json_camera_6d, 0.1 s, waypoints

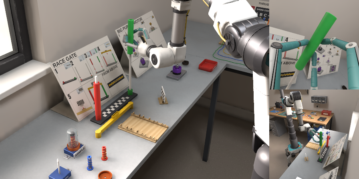R -15 -252 1637, -44 -42 79, 90 -19 39, 34, tips 0 -22 201, 21 12 199, -21 12 200. Base. Camera 957, 1 -86 -51
{"arm": {"position": [-0.015, -0.252, 1.637], "rotation": [0.020, -0.886, -0.463, 0.900, -0.186, 0.395], "gripper": 0.034, "thumb": [0.000, -0.022, 0.201], "index": [0.021, 0.012, 0.199], "middle": [-0.021, 0.012, 0.200]}, "base": [0.000, 0.000, 0.000]}

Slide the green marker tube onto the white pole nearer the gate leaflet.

{"arm": {"position": [-0.015, -0.252, 1.638], "rotation": [0.011, -0.862, -0.506, 0.893, -0.219, 0.394], "gripper": 0.021, "thumb": [0.000, -0.012, 0.197], "index": [0.019, 0.005, 0.198], "middle": [-0.019, 0.005, 0.199]}, "base": [0.000, 0.000, 0.000]}
